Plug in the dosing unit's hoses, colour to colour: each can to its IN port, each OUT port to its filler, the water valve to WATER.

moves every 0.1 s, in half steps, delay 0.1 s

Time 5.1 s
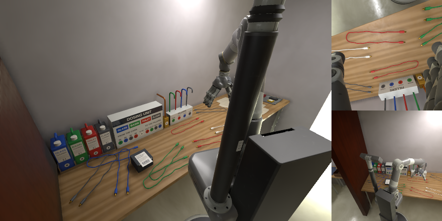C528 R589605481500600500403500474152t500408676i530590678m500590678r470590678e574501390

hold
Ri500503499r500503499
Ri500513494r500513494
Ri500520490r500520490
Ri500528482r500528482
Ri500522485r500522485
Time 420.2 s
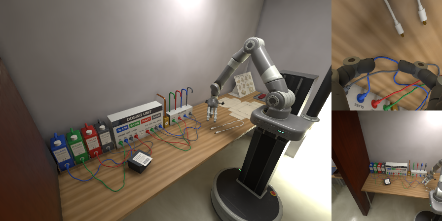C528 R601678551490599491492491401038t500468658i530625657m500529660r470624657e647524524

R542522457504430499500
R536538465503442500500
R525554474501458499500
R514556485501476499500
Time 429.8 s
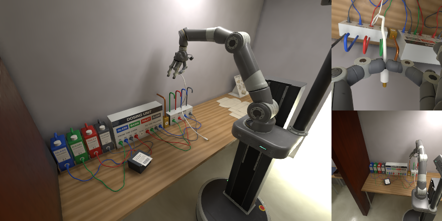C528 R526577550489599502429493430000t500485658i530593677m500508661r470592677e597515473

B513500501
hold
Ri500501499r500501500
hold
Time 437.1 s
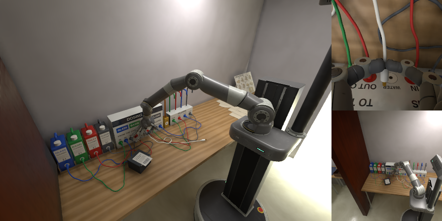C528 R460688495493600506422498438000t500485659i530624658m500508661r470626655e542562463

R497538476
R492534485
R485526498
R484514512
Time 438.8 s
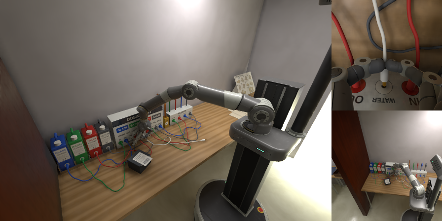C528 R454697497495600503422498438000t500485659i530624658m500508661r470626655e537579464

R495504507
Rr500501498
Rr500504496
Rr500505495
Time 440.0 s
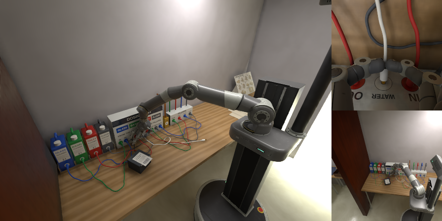C528 R452696498493600506422498437000t500485659i530624657m500508661r470624657e537578464

R485484513
R486486515504498504500r500506494
R483486520r500507494
R479484524506498503500
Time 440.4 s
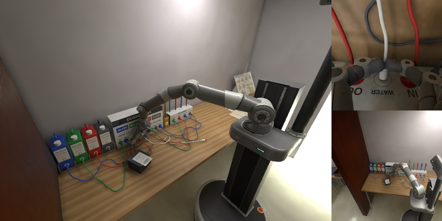C528 R451695499491599508422498437000t500484659i530624657m500508661r470620661e537577463

R476482527507498505500t500509494
R474480531r500501499
R474480534
hold
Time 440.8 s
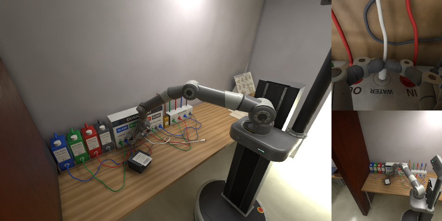C528 R451695499491599509422499438000t500483660i530624657m500507661r470627655e537579463

hold
hold
R485490519
R491494511
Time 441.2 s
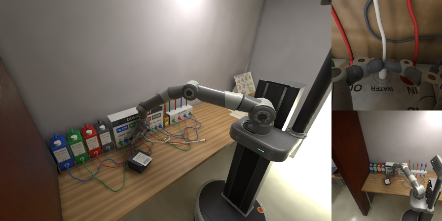C528 R450695500491599509422499438000t500483660i530624657m500506661r470626655e537579463

R497496503
R503500494
R504500496
R503500494
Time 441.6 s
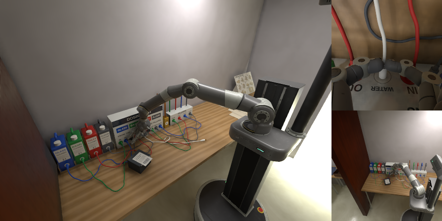C528 R451695500489599511422498437001t500483660i530624657m500507661r470626656e537575462

Rt500509495
R502500493
Rt500503498i500501499m500505498r500498501
Rt500494499m500517498
R502500496t500490498m500523498r500499501
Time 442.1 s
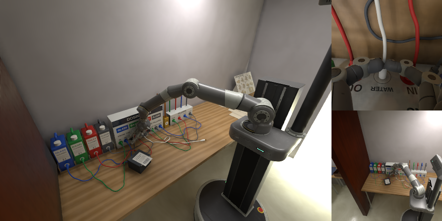C528 R451695500489599511423499437001t500483660i530624657m500507661r470626656e537575462

R499498499501500501500t500488498m500517500
R501500504t500493499m500506501
Rt500498500m500499501
R501496501t500501501m500497501
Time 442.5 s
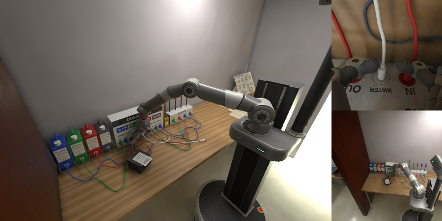C528 R451695499489599511423498436030t500473657i530624658m500526659r470625657e537575462

R503480494
R508464490
R515458487
R521456481497500500500
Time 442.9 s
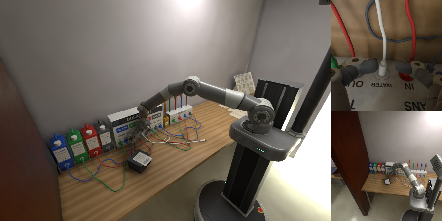C528 R451691498489599511423498436027t500474658i530624658m500524660r470625657e538570461

R537454467493502504500
R555452453490504504500
R565450444488506505500
R564452442488506505500
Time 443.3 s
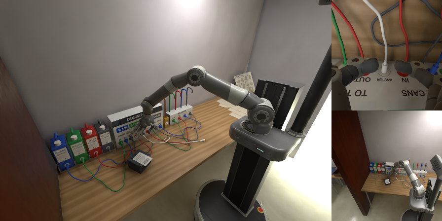C528 R458682493487599508422495437026t500474658i530624658m500524660r470625657e544553460

R552462453490504504500
R537474469493502501500
R518490484
R503498494497500500500
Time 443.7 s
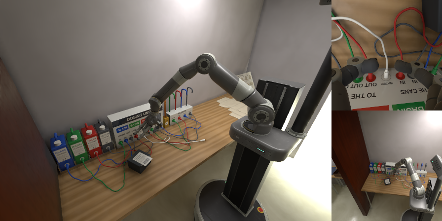C528 R471672481482598501420487441026t500474658i530624658m500524660r470625657e554538459

hold
hold
R522502504499514499500t500496500m500505500
R548504508500528497500t500494500m500506500
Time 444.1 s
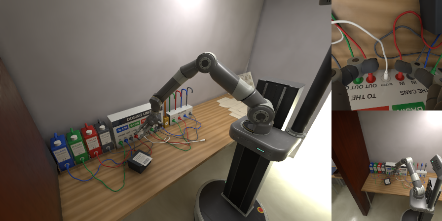C528 R472672480482598500420486441026t500474658i530624658m500524660r470625657e555538459

R574506511501542499500
R594508515501554499500
R607510517500560497500
R612510517499562496500
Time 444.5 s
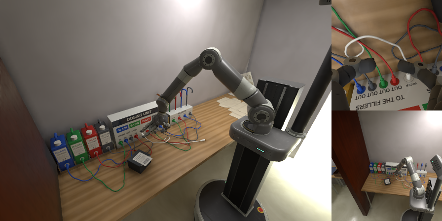C528 R487673483484599506406487469037t500469658i530624658m500529660r470625657e558531454

R614510519500564494500
R612510517500564494500
R611510516499564496500
R614510519499564496500
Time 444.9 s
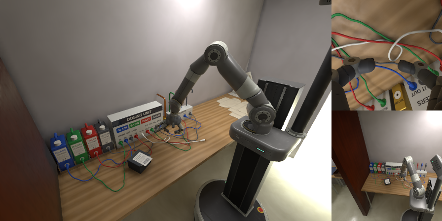C528 R510675487490599511401489512038t500468658i530624658m500529660r470625657e563524448

R614512519499566496500
R612512517499564496500
R614512516497564497500
R614510519497564497500
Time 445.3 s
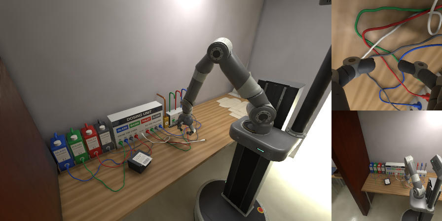C528 R538678491499599513423491564038t500468658i530624658m500529660r470625657e566521447

R614510519497564497500
R608514518497562497500
R587534513499548499500
R559552509499532499500
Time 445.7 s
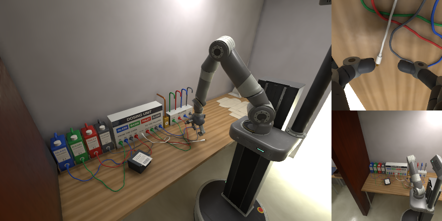C528 R564681495506599509463494593038t500468658i530624658m500529660r470625657e571520454

R531554504499518499500
R510544502
R500524500
hold
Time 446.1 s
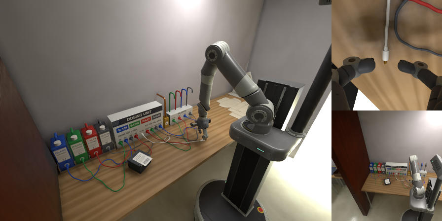C528 R572692497508599507479495598038t500468658i530624658m500529660r470625657e569527467

hold
hold
R501518501t500506500i500501499m500496500
R503538503t500507500m500495500
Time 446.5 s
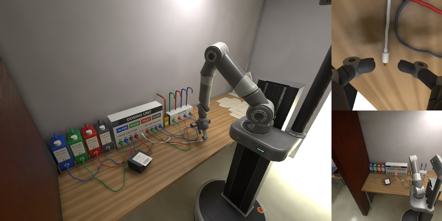C528 R572692497508599507479494598038t500468658i530624658m500529660r470625657e569528467

R501546504501500499500m500495500
R500544503m500495500
R500536500t500502500m500495500
R500528500t500502500m500495500
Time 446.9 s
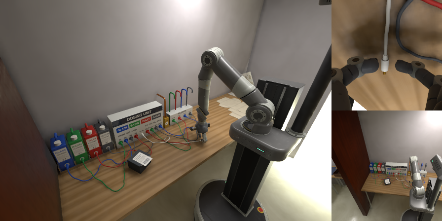C528 R572702497509599508479494598026t500474658i530623659m500524660r470625657e566536474

R500516500t500503500m500495500
Rt500504500m500495500
Rm500495500
Rt500504500m500495500
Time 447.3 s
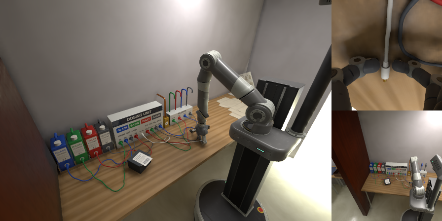C528 R572706497509599508479494597018t500477658i530623659m500518660r470625657e565539478

Rt500504499m500495500
Rt500504499m500495500
Rt500505499m500495500
Rt500501499m500497498
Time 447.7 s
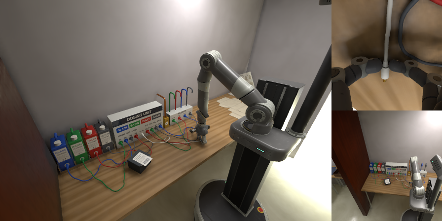C528 R572706497508599508479494597009t500481658i530623659m500513661r470625657e565539478

Rt500504497i500498502m500492495r500495504
Rt500506496i500494505m500489493r500493506
Ri500491508r500493506
Ri500490507m500493497r500492506
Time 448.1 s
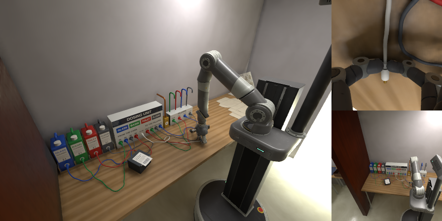C528 R572706497508599508479494597004t500482657i530622660m500510659r470622659e565539478

Ri500493505m500493497r500492506
Rt500506498i500493505r500492506
R500496500t500508496i500492505m500489494r500492505
R500476500t500512494i500494504m500483490r500492505
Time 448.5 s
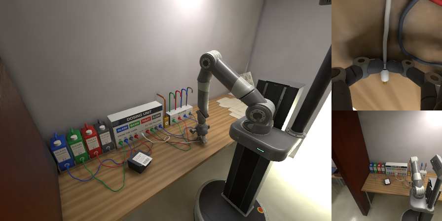C528 R572706497508599508479494597002t500483657i530612668m500509658r470612667e565539478

R500452500500498500500t500512493i500497502r500493504
R497430503500494500500t500511494i500496502m500484491r500492504
R493422504500488500500t500509496m500487493r500493504
R479436513500474500500t500510495i500497501m500484491r500494503
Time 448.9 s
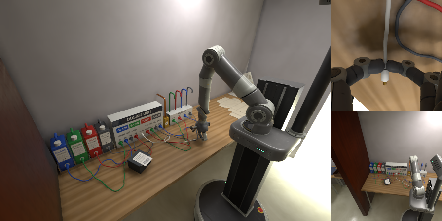C528 R572696498508599509476494597001t500484657i530606671m500508659r470603672e568530470

R468456521499460499500t500512493i500497502m500481488r500495502
R460470528499454499500t500514492i500496502m500479486r500497501
R457478528500450500500t500516491m500476484r500497501
R459480526501450501500t500517489i500498500m500474481
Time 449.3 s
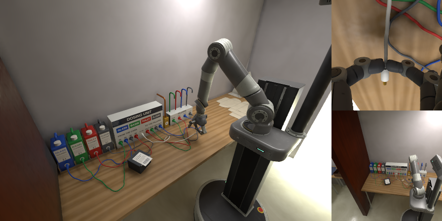C528 R565685502505599510451494587000t500485658i530601674m500508659r470596676e571523462

R459480529501450501500i500498500
R459482526500450500500t500517489i500498501m500473480
R459482526500452500500i500497501
R456486526501452501500
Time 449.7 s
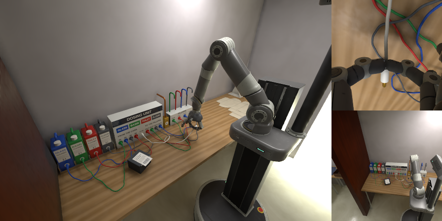C528 R556680508501599511421494561000t500486657i530597675m500508660r470595676e575521464

R456492526501450504500
R455502525501450504500
R453510523501452504500
R448518520501450507500
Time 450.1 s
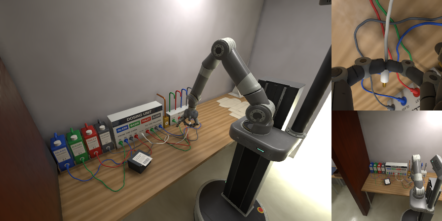C528 R547678513495599511405492531000t500486658i530595676m500508660r470595676e578522469

R446522521501450510500
R446524521501452510500
R446526521500452508500
R447526518498450510500
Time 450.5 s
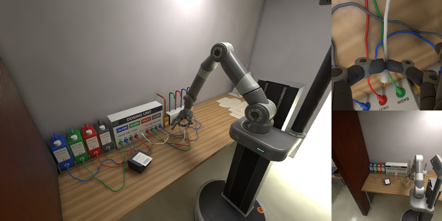C528 R534683518486599508402486488000t500486658i530595676m500508660r470595676e581529481

R448526520498452510500
R449526524497454508500
R448526526497456508500
R450528534497468506500
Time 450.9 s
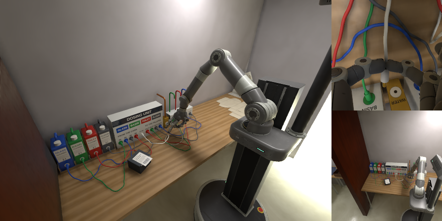C528 R522689522479598499414481453000t500486658i530595676m500508660r470595676e585540495

R455530540498482504500
R463526539500492503500
R473518533t500516490i500499501m500475482
R485508519t500513493i500497502m500479487r500497501
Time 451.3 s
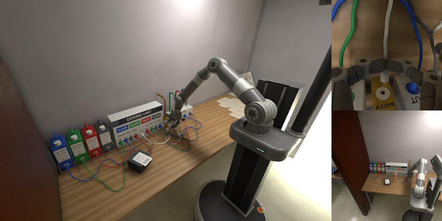C528 R512696531477597493424478439000t500486658i530595676m500508660r470595676e584553504

Rt500509495i500496502m500484491r500496502
Rt500508496i500498501m500486492r500498501
R501500499t500509495i500500499
Ri500502499r500502499
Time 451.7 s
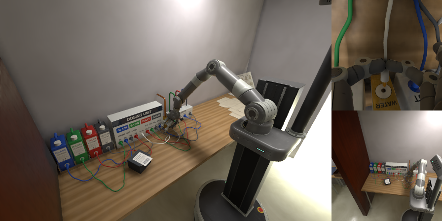C528 R510697533476597493424477439000t500486658i530592678m500508661r470592677e583556505

R499500501
R491500508500502500500
R485502513501504501500
R485502516503504500500
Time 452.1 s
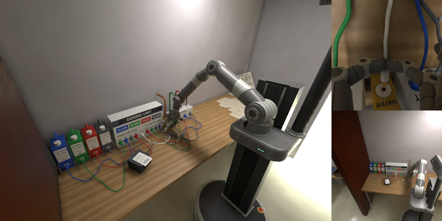C528 R508697534476597494423477440000t500485658i530594677m500508661r470594677e583557505

R488502516
R489504512
R491504511
R495502507
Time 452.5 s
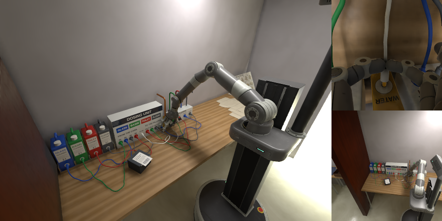C528 R506698538476597495422478441000t500485658i530594677m500508661r470594677e581559505

Rt500509495i500501500r500501499
Rt500506496i500505498m500490494r500505498
Rt500504498i500510495m500494497r500510495
Ri500514493r500514493
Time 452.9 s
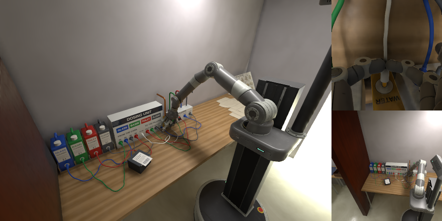C528 R505698538476597495422478441000t500485658i530597676m500508661r470596675e580560505

R497494503501498501500i500514492m500493496r500514492
R496488504503496503500t500505497i500511493m500492495r500512493
R494486505503496503500m500491495
R494486508504494504500t500506496
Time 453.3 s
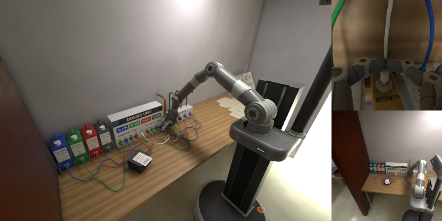C528 R506697538475597496423478440000t500485659i530610669m500508661r470611667e581559505

R494484511504494504500t500507496m500490494
R494484514506496503500
R489486518506496503500t500508495i500499500m500488493
R486488518t500509495i500499501r500499501
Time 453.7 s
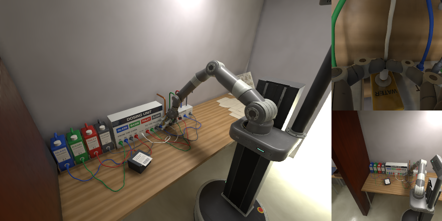C528 R505695539474596497426478437001t500484659i530613666m500508661r470613666e582558505

R483486523503498503500i500499501m500487492
R480486526t500510494i500499501m500486491r500498501
R477484529504496504500
R474482531507496505500t500511493i500497501m500484490
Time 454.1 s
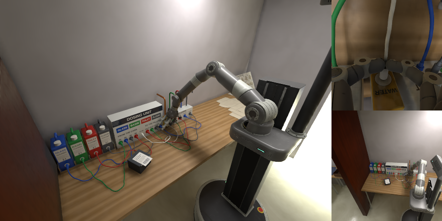C528 R505695540474596496426478436001t500484659i530612667m500508661r470611668e582559505

R477488529i500497502r500498501
hold
Rt500512493i500498501m500482489r500497502
hold
R479488527t500513492i500498501m500481488r500497502
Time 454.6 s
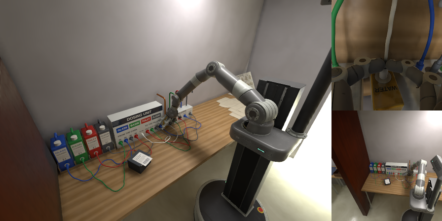C528 R505695540474596496426478436001t500484659i530609669m500508661r470609668e582559506

R485492519
R491494511t500514491i500498501m500480486r500498501
R497498503
R503500494t500515490i500497502m500478485r500498501
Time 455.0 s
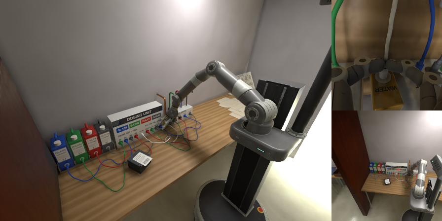C528 R505695540473596498427478435001t500484659i530606670m500508661r470606670e583558505

R505500493t500516490r500498501
Ri500498502m500477484r500497502
hold
Rt500517489i500497501m500475483r500497502
Rm500476483r500498501
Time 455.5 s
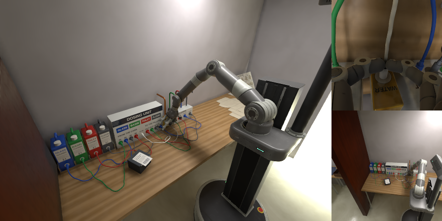C528 R505695540472596499427478435001t500485660i530604672m500508661r470604672e583557505

R502500493t500510493i500504497m500485489r500505497
R502500496t500496497i500516490m500505496r500516490
Rt500485498i500518488m500520498r500519487
Rt500483499i500514490m500523499r500516489
Rt500485501i500510492m500519502r500510492
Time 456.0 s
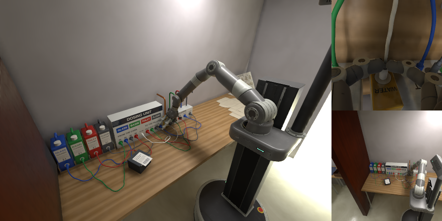C528 R505695540472596498428478435008t500481658i530614665m500512658r470615665e583557505

R501496499t500493500m500508501
R506484497i500505497
R512470495
R516462494
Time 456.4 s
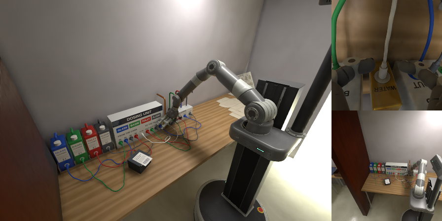C528 R505693539472596499428478435039t500468658i530623658m500530660r470625657e584555505

R519460488
R527456476499502499500
R534450464499502496500
R545442449500502494500
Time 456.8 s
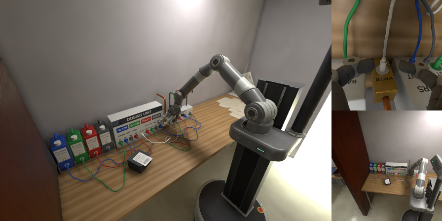C528 R510684536472596499427478435039t500468658i530625657m500530660r470625657e588546502

R551438438500504494500
R556434434499504493500e521418433
R557434432499504493500e515418422
R556434434499504493500e517422415
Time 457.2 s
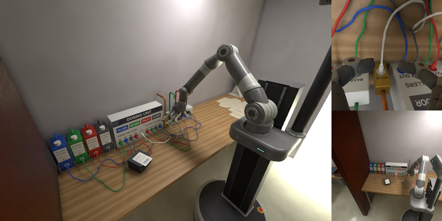C528 R521670523476597500425481437039t500468658i530625657m500530660r470625657e593529490

R554434435498504491500e519430410
R550438439e524442416
R545446446497502494500e528452429
R535458461497502494500e520466444
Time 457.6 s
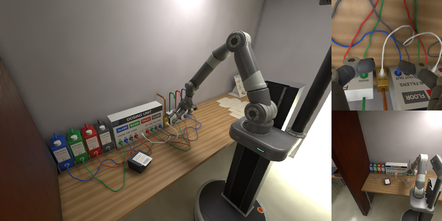C528 R532658511480598501422484439039t500468658i530625657m500530660r470625657e599513470

R523472471499502496500e509478457
R509488486e503490476
R502496496
hold
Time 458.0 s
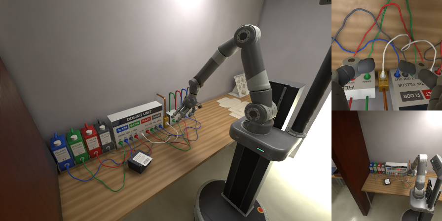C528 R539649502482598501421486440039t500468658i530625657m500530660r470625657e602507460

R499500501499500499500
hold
hold
hold
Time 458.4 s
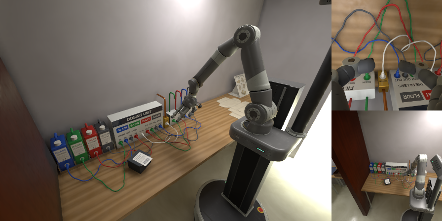C528 R539649502483599500421486440039t500468658i530625657m500530660r470625657e602507460

hold
hold
hold
hold
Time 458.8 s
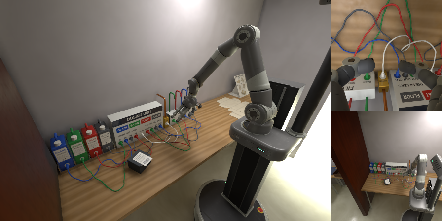C528 R539649502483599500421486440039t500468658i530625657m500530660r470625657e602507460

hold
hold
hold
hold
